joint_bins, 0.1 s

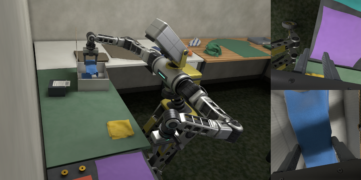R joints 100 78 -90 75 -93 100 96, 414 -552 162, -1 -5 -100, -99 16 0, 71. L joints 136 94 -122 109 -78 101 -71, 329 423 164, 0 -17 -99, 100 -1 0, 31. Torso joints 355. Base. Camera 790 1038 895, -38 -78 -50, -92 38 11

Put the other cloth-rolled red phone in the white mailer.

123 128 127 129 129 122 129 154 128 128 128 128 128 128 128 71 128 128 128 128
